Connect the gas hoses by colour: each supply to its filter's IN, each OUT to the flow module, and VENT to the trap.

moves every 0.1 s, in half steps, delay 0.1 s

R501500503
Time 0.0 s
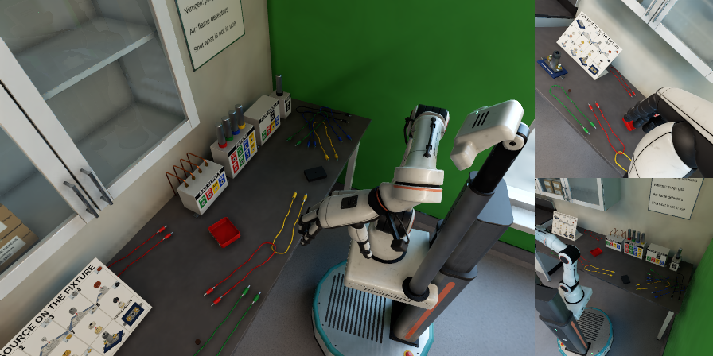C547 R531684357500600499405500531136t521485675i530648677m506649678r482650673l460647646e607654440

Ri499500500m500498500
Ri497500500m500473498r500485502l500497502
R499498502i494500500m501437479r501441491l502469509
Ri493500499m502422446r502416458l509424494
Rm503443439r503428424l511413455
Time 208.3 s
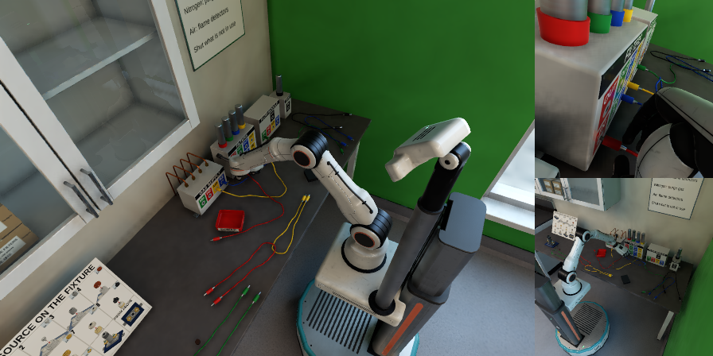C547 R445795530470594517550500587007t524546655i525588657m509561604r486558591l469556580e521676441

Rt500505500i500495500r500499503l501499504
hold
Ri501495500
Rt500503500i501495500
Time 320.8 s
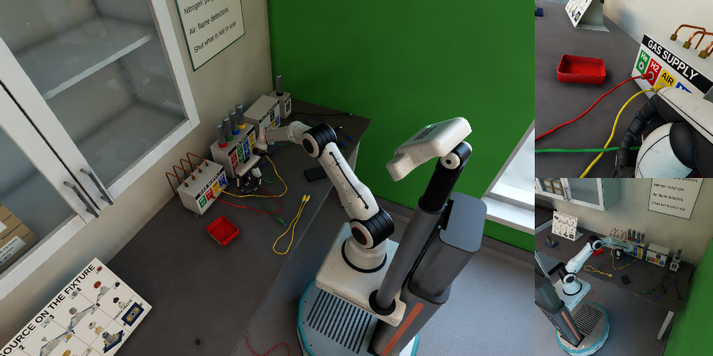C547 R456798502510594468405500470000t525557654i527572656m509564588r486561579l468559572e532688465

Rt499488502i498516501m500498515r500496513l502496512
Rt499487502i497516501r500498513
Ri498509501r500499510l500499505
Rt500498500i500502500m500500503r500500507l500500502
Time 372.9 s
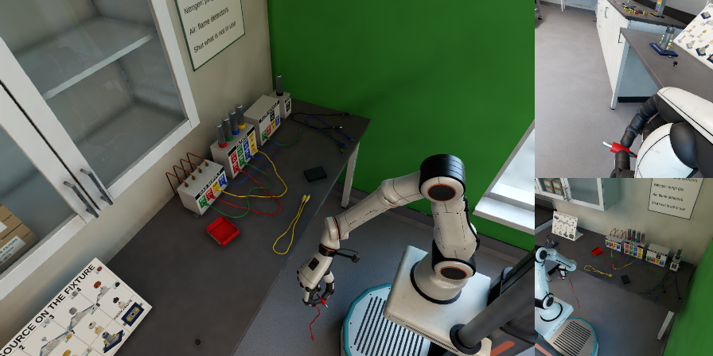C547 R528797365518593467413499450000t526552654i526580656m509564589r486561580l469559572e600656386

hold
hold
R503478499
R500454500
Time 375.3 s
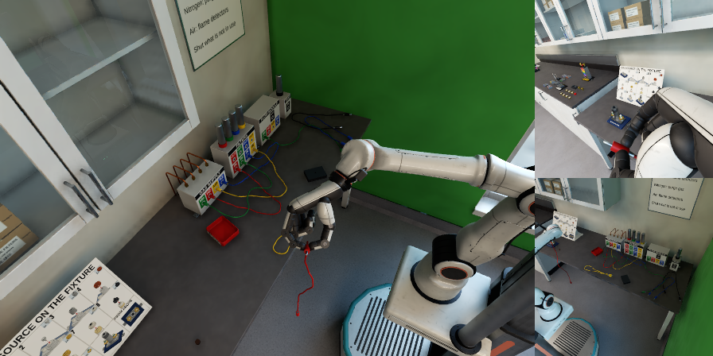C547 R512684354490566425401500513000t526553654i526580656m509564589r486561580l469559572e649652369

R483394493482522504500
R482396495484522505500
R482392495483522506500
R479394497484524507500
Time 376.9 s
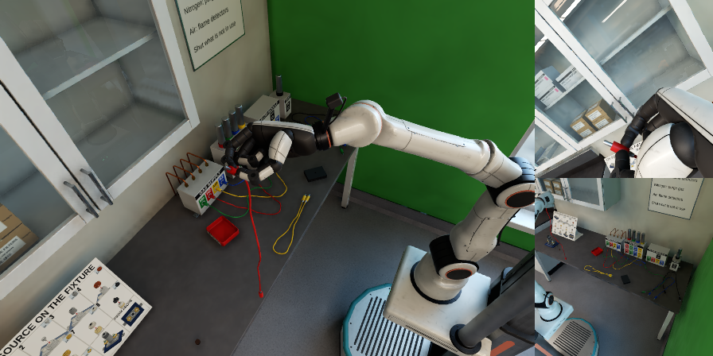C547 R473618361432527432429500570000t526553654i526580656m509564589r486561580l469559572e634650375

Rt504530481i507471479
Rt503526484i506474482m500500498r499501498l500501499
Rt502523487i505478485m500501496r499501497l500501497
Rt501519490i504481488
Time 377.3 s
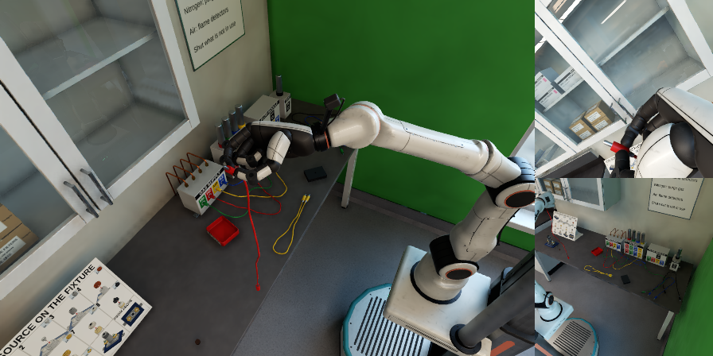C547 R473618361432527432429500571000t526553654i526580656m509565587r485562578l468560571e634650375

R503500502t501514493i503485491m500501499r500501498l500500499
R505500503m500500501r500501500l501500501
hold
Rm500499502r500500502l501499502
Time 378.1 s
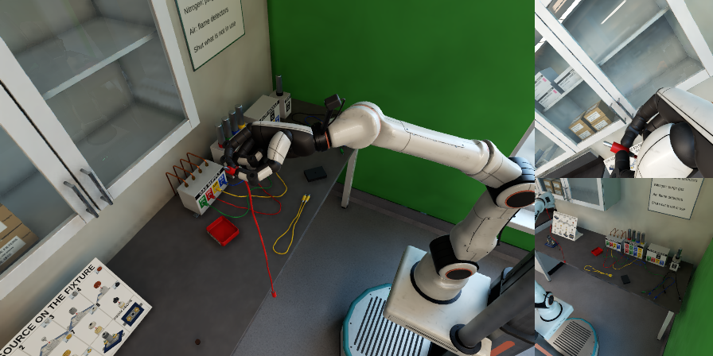C547 R473618362432527432430500571000t526553654i526580656m509564588r486562579l468559572e634650375

B515484500
B523475500
R501500507500500500500m500500501r500499500 B530466500
B535460499
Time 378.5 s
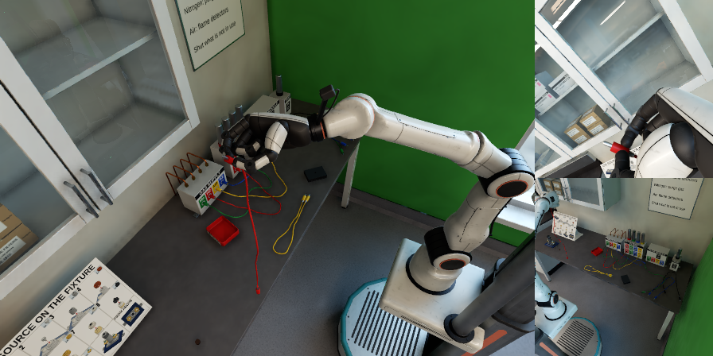C547 R471618372431527432430500571000t526553654i526580656m509564588r486562579l468559572e633650384

R501498503 B540456499
B542454500
B542454500
B541454500
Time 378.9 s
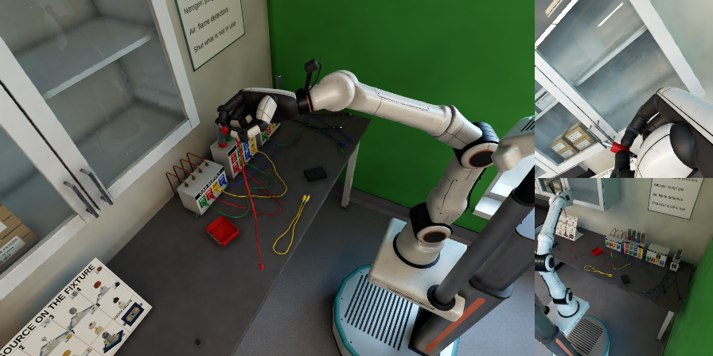C547 R464618402431527432430500571000t526553654i526580656m509564589r486561579l468559572e626650415

B538457499
B534462499
B528469500
B522476500
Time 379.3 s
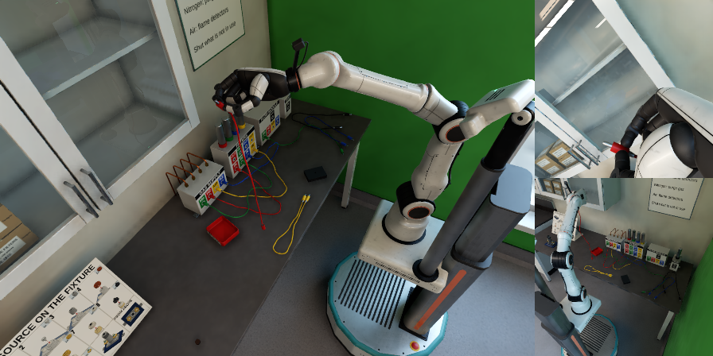C547 R460618425431527432430500571000t526553654i526580656m509564589r486561579l468559572e622650437

B513485500
B505494500
hold
hold
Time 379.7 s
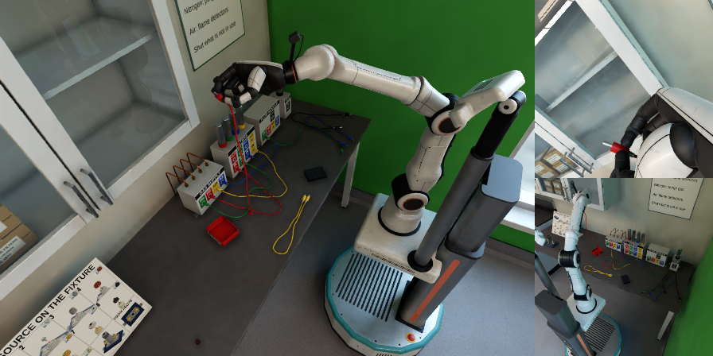C547 R459618430432527432430500571000t526553654i526580656m509564589r486561579l468559572e621650443

hold
hold
hold
hold
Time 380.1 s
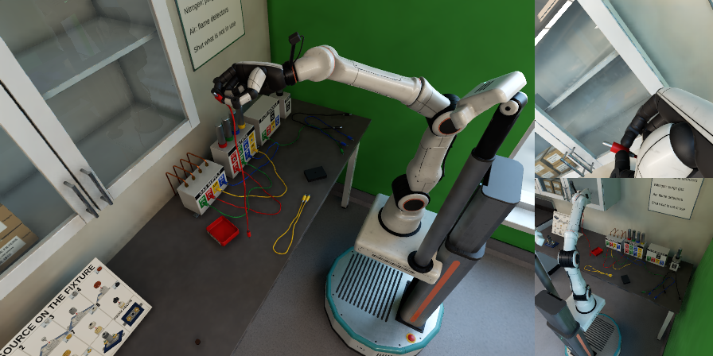C547 R459618430431527432430500571000t526553654i526580656m509564589r486561579l468559572e621650442

hold
hold
hold
hold
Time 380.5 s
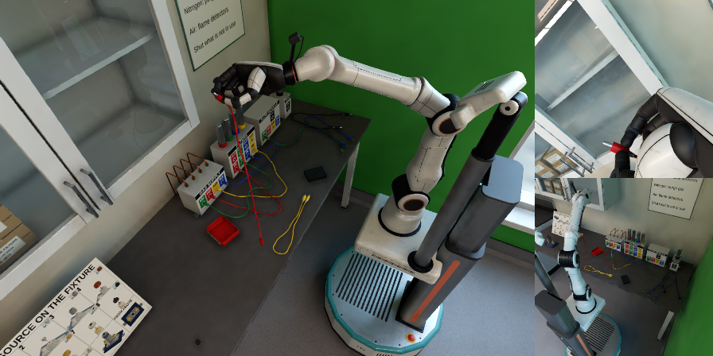C547 R459618430431527432430500571000t526553654i526580656m509564589r486561579l468559572e621650442

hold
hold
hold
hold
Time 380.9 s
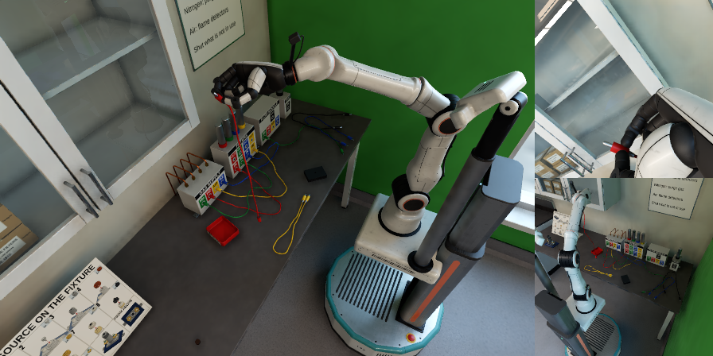C547 R459618430431527432430500571000t526553654i526580656m509564589r486561579l468559572e621650443

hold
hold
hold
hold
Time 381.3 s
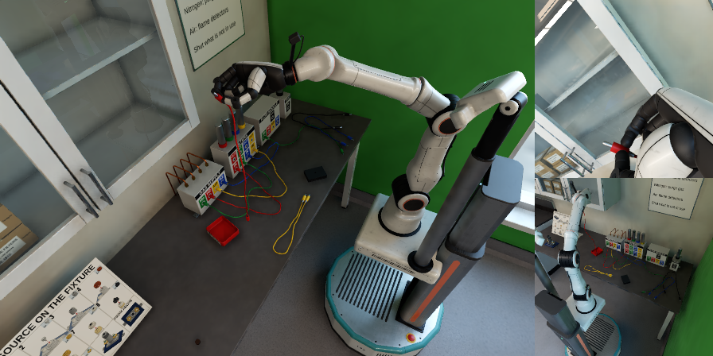C547 R459618430431527432430500571000t526553654i526580656m509564589r486561579l468559572e621650443

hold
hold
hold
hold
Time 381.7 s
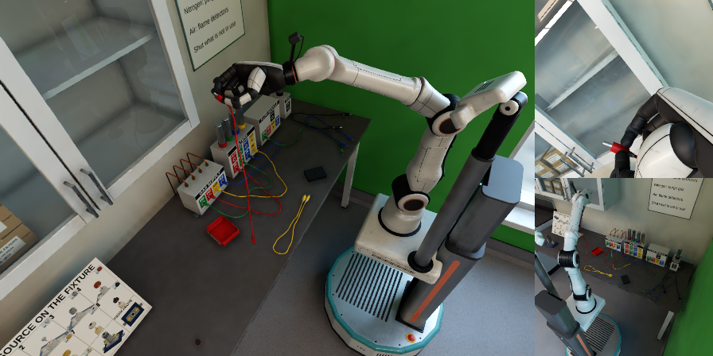C547 R459618430431527432430500571000t526553654i526580656m509564589r486561579l468559572e621650442

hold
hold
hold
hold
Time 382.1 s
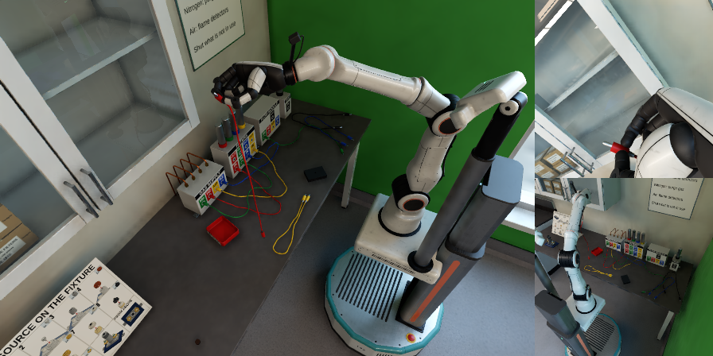C547 R459618430431527432430500571000t526553654i526580656m509564589r486561579l468559572e621650442

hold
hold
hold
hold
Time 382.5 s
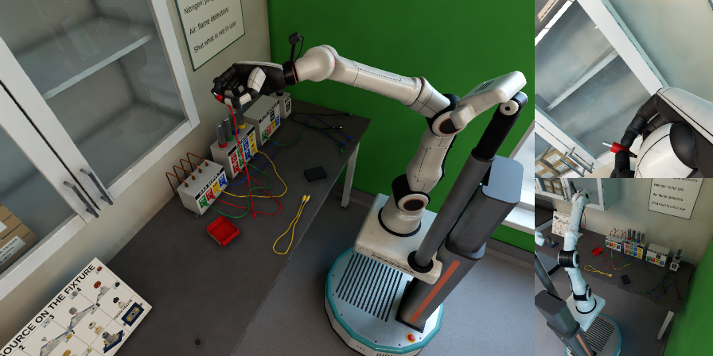C547 R459618430431527432430500571000t526553654i526580656m509564589r486561579l468559572e621650442

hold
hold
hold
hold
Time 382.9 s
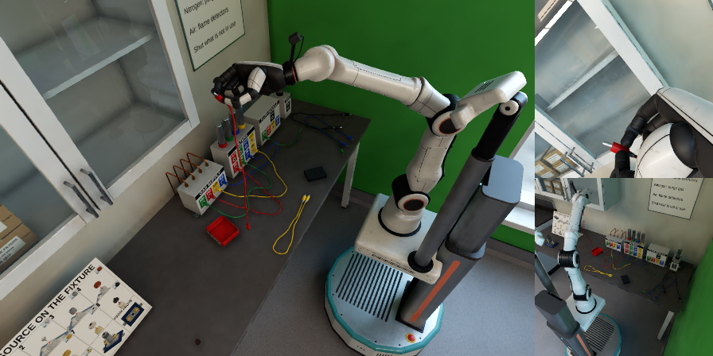C547 R459618430431527432430500571000t526553654i526580656m509564589r486561579l468559572e621650442

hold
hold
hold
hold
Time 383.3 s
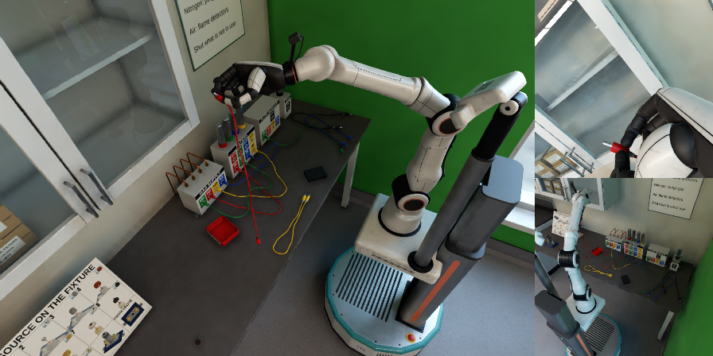C547 R459618430431527432430500571000t526553654i526580656m509564589r486561579l468559572e621650442

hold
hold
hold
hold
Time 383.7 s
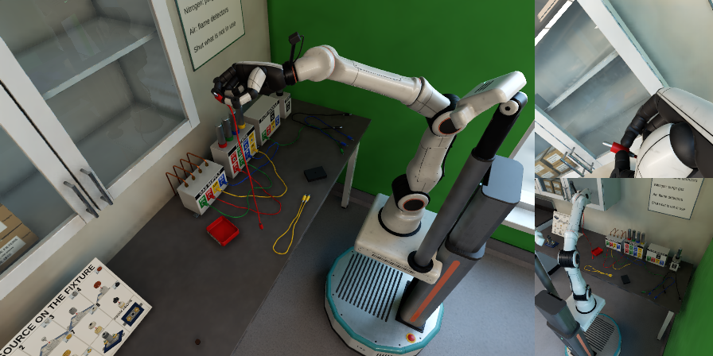C547 R459618430431527432430500571000t526553654i526580656m509564589r486561579l468559572e621650442

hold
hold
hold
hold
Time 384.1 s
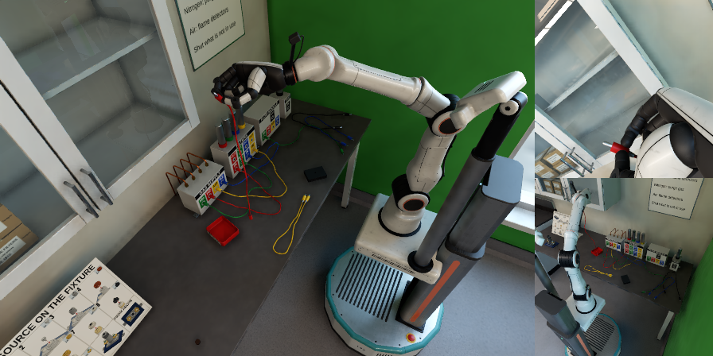C547 R459618430431527432430500571000t526553654i526580656m509564589r486561579l468559572e621650442

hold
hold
R502526508501502498500
R505554516502506497500
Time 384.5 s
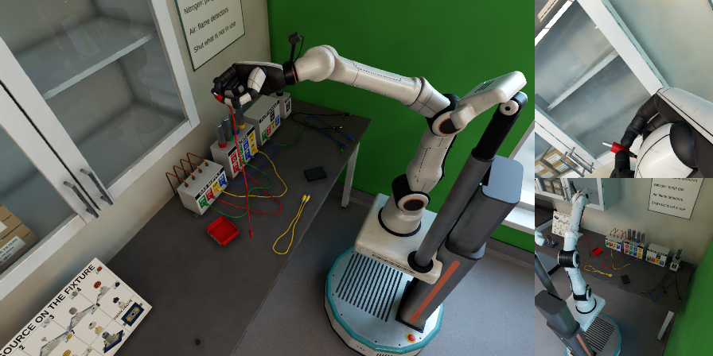C547 R459619430431527433430500571000t526553654i526580656m509564589r486561579l468559572e621650442

R506574526504510498500
R511582534505514496500t501518491i504482489
R511586541506516494500t502521489i505479487
R514580545507516492500t502524486i505476484
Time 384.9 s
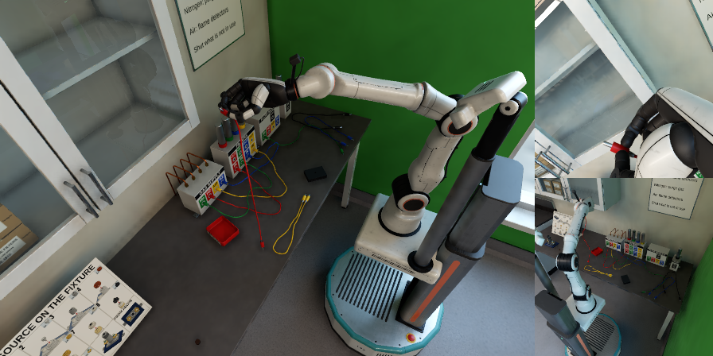C547 R460636436427531439436500577000t525553654i526580656m509564589r486561579l468559572e627650442

R517578551506518490500t503528484i506473482
R518572557507520488500t504530481i507471479
R522568563507522488500t504532480i507470478
R524564567507524488500
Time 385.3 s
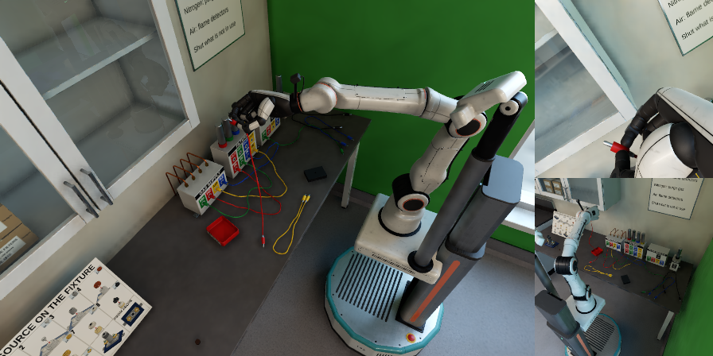C547 R463655450421539453449500586000t526553654i526580656m509564589r486561579l468559572e634651441

R525560569507524488500
R524558571507524488500
R526556572505524487500
R526556572505524487500
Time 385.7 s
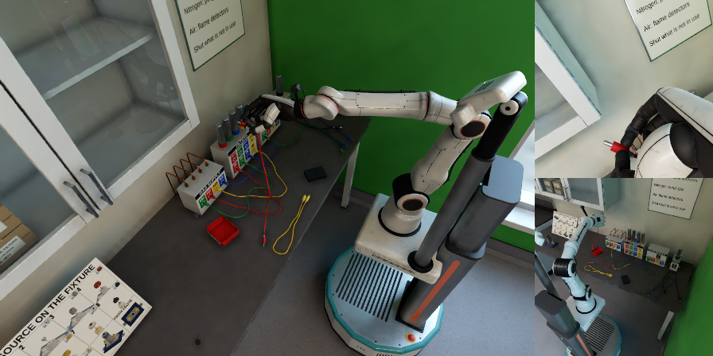C547 R468668464418547467462500593000t526553654i526580656m509564589r486561579l468559572e636652440

R526556572505522487500
R526556572503522486500
R526558572503522486500
R526558572502522488500
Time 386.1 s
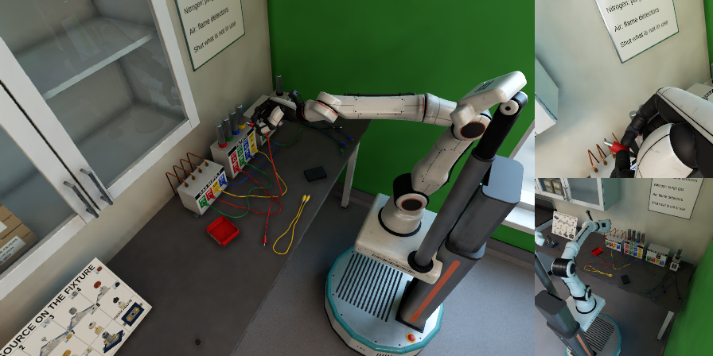C547 R474683482419556483479500598000t526553654i526580656m509564589r486561579l468559572e636652439

R527558573502524488500
R526556575502522488500
R526556572501522489500
R525556574500522488500
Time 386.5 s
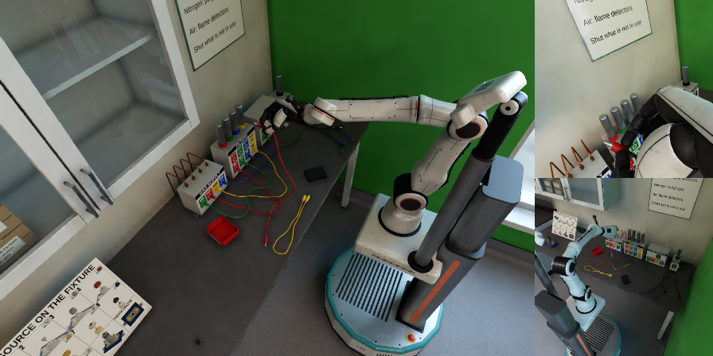C547 R479694496422562494492500600000t526553654i526580656m509564589r486561579l468559572e634651438

R526556572500520488500
R527558573500520488500
R527558573500520488500
R526556572500520488500
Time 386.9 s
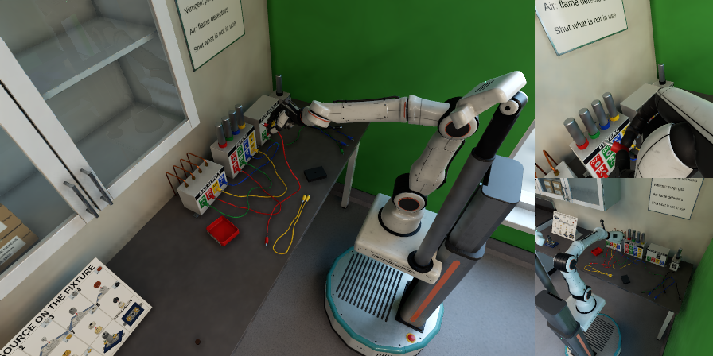C547 R484708512427569504507501600000t526553654i526580656m509564589r486561579l468559572e628650439

R527556570500520488500
R527556570497520489500
R528558571497518489500
R527560573495518488500
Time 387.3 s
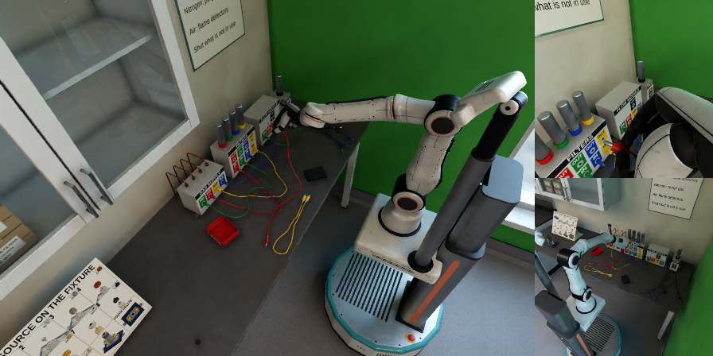C547 R490721528434575512520502598000t526553654i526580656m509564589r486561579l468559572e620650442

R527558570494516490500
R528558571494516490500
R528560571494516490500
R528560569493514492500
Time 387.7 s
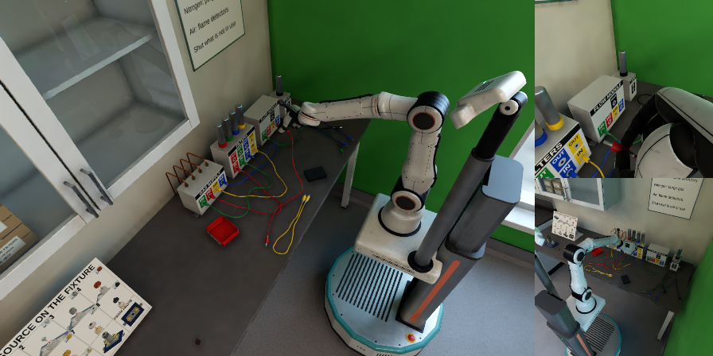C547 R497736546443581515532505594000t526553654i526580656m509564589r486561579l468559572e607651450

R529560570492514491500
R531560571491514492500
R528560571491512492500
R527562570491512492500
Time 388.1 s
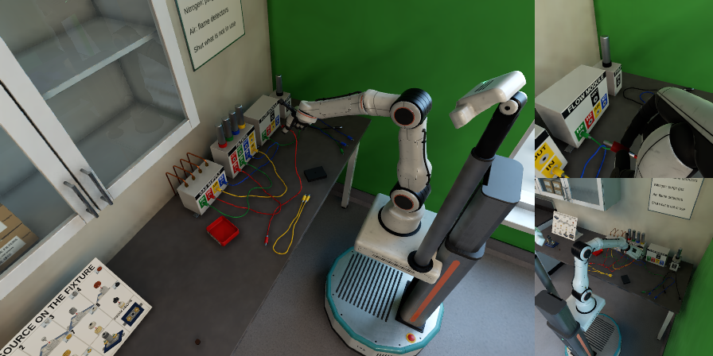C547 R503749560448585514540510591000t526553654i526580656m509564589r486561579l468559572e600652457

R525564569491510492500
R522564570491510492500
R516564569491508492500
R511566566488506493500
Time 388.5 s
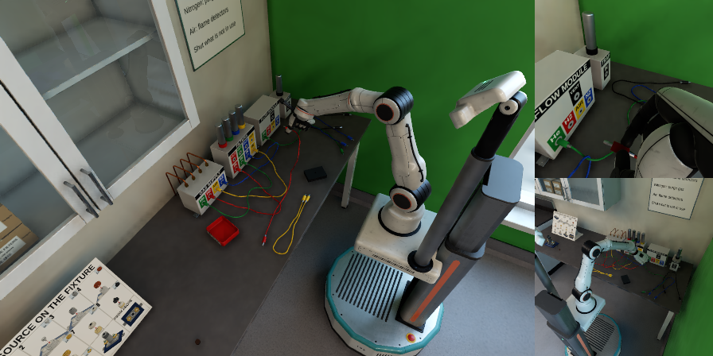C547 R508763575454588510547515587000t526553654i526580656m509564589r486561579l468559572e591658469

R503570564488504493500
R489572563490502494500
R470570557493500496500
R455564555498500496500
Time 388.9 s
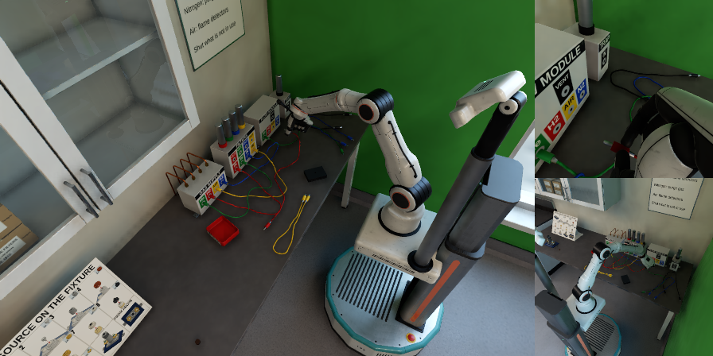C547 R505782590460591501550521584000t526553654i526580656m509564589r486561579l468559572e579672488

R440554549499500497500
R431542544
R435528537
R447516528
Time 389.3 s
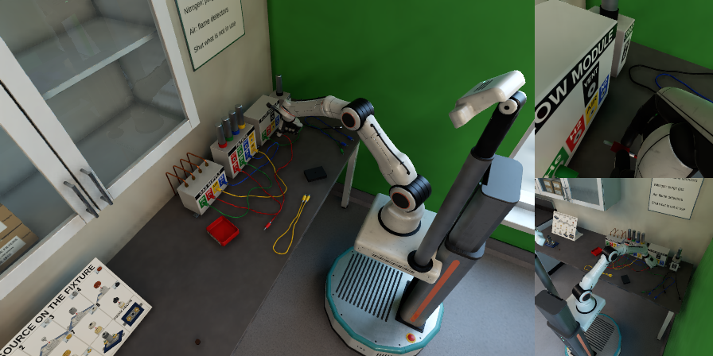C547 R492792600461592499550521584000t526553654i526580656m509564589r486561579l468559572e569689498

R469502514
hold
hold
R501498498t503528483i506472480m500500499r499501499
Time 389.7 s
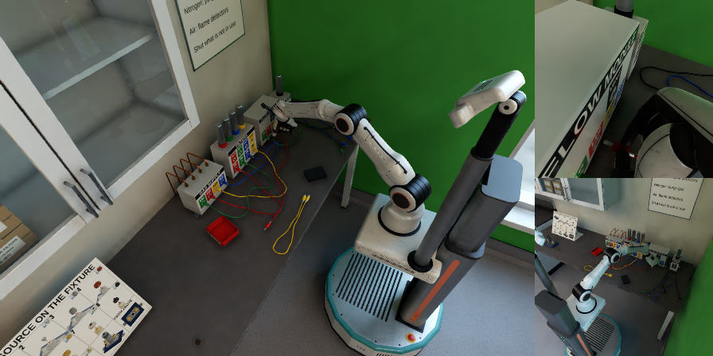C547 R488793602461592500550521584000t526553654i526580656m509564589r486561579l468559572e566693499

Rt502524486i505475483m500501497r499501497l500501498
Rt502520489i505479486m500501496
R499496497t501516492i503482489r500502497l500501498
R498496496t501514493i503485491m500500501r500501500l501500500
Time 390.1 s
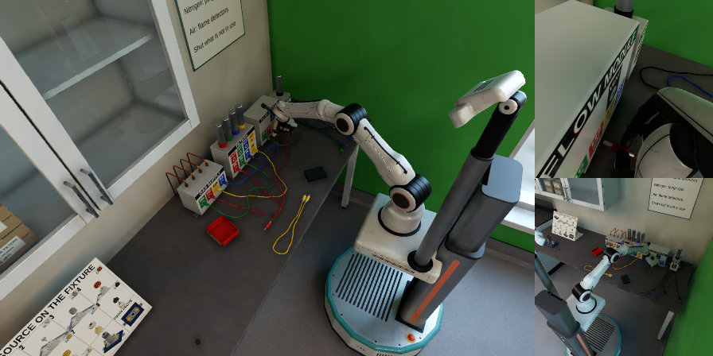C547 R488793602461592501550521584000t526553654i526580656m509565585r485562577l468560570e566693499

hold
Rm500499503r500499502l501499502
hold
hold
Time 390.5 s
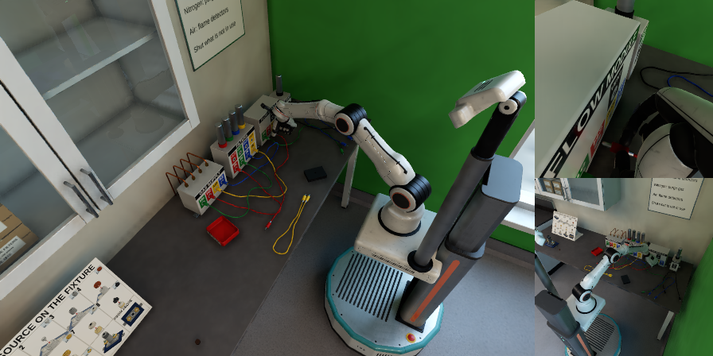C547 R488793602461592501550521584000t525553655i529580656m509565588r486561578l468560571e566693499

R499498497500502500500
R498502496500508500500
R494502499500510500500
R492500502t502516492i501483490m500500501l501500501
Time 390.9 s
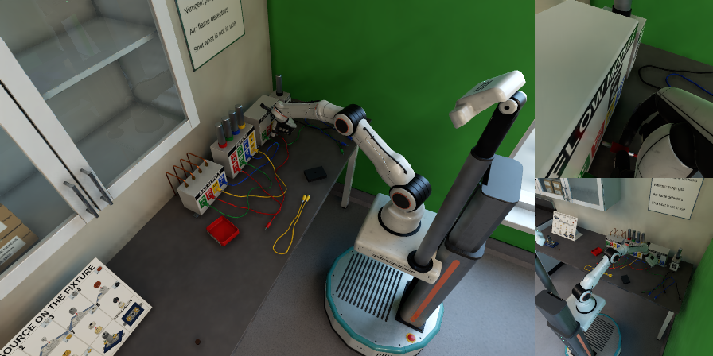C547 R487793602461592502554521582000t525553655i529580656m509564588r486561579l468560571e565694499

R491498504t502518490i501481488
R492498502t501515492i500484490
R492498502
R494498503t502514493i501485491
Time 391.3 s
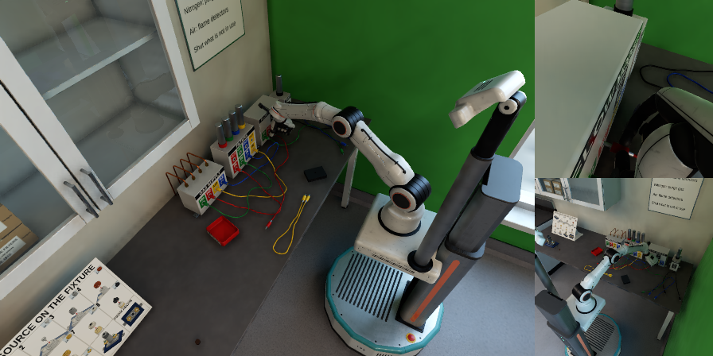C547 R485793603461592502554521581000t525552654i526580656m509564589r486561579l468560572e564696500

R493500505t503518491i504482489
R490498506t504522489i504479487
Rt505525487i505476484
R496498502t506528484i506473481
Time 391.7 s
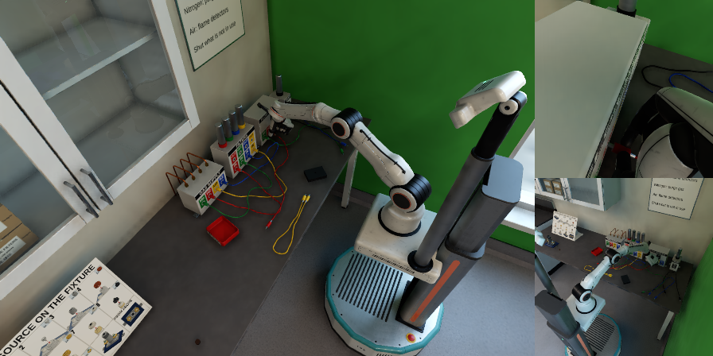C547 R484793604461592502554521581000t523553654i527580656m509564589r486561579l468560572e563699501

Rt507530482i506471479
Rt508532480i507470477
Rt508532481
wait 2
R495498504
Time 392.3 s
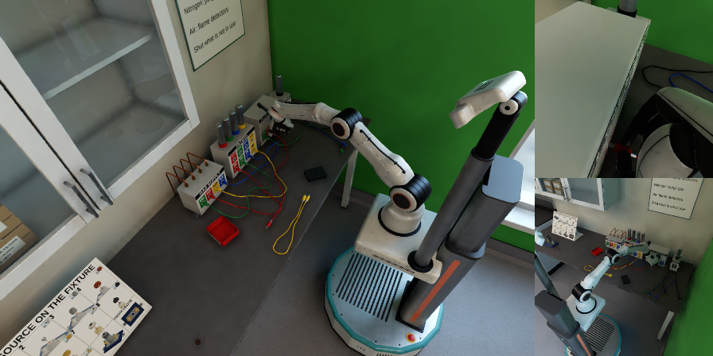C547 R484793604461592503554521582000t523553654i526580656m509564589r486561579l468560572e563699500

R493498508
R492498509
R490496510t508532480i507470478
R490496510
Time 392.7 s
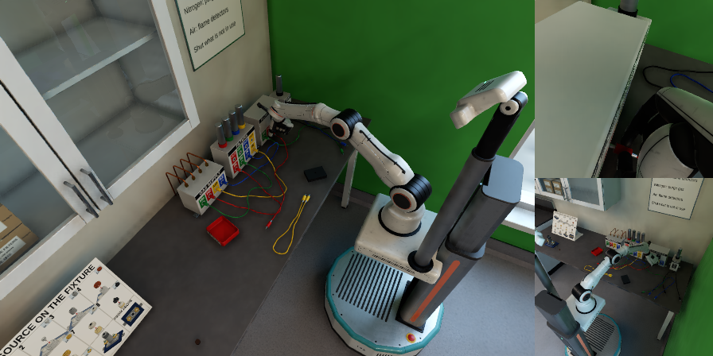C547 R483793604461592502554521582000t521553653i526580656m509564589r486561579l468560572e563700501

hold
hold
hold
R490498506
R488498509
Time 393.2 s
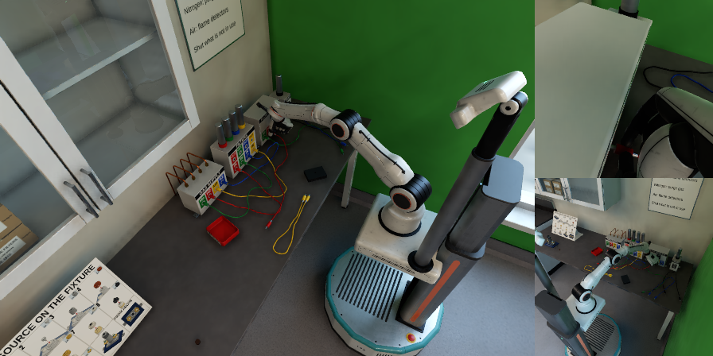C547 R483793605461592502554521581000t520553653i526580656m509564589r486561579l468560572e562701501

R485496510
R484498512
hold
hold
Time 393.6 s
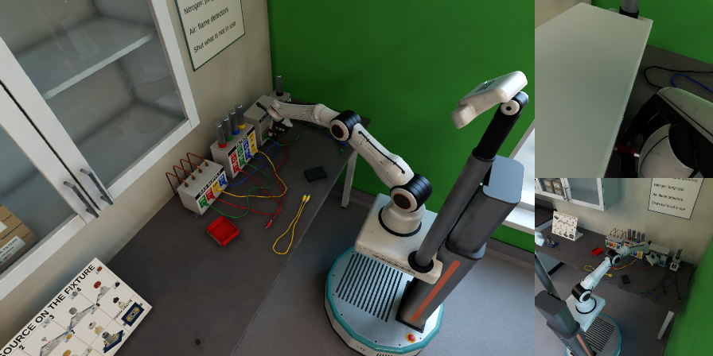C547 R482793605461592502555521581000t517554653i526580656m509564589r486561579l468560572e562702502

R499498502
R507498495
R509498496
hold
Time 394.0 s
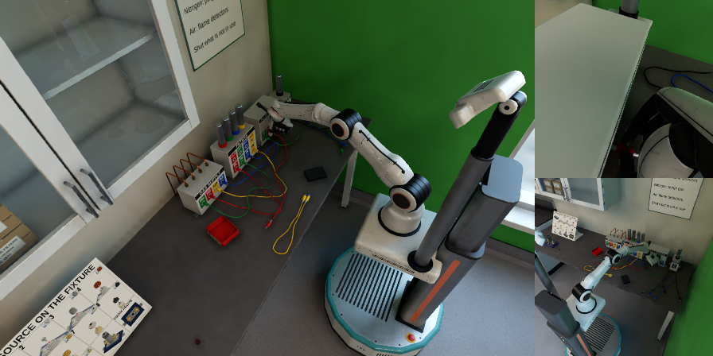C547 R483793605461592503554521582000t519554653i526580656m509564589r486561579l468560572e563699501

Rt509528483i506473481
Rt510531481i507470479
hold
R509500496500502500500
R513502494500504500500i507470478
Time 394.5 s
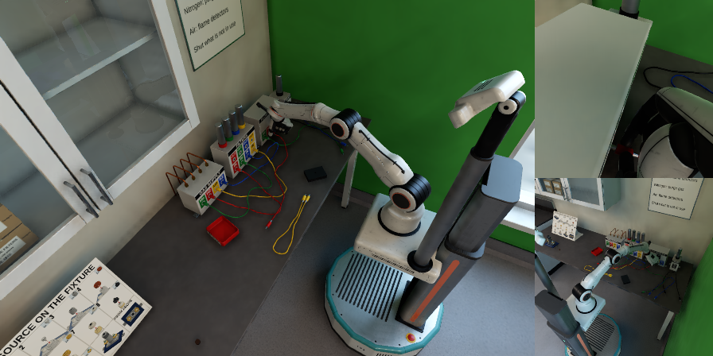C547 R483793604461592503554521582000t520554653i526580656m509564589r486561579l468560572e563699501

R517502491499506502500
R518502492499506502500
R505498498
R496500502t508527484i506473481m500500499l501500500
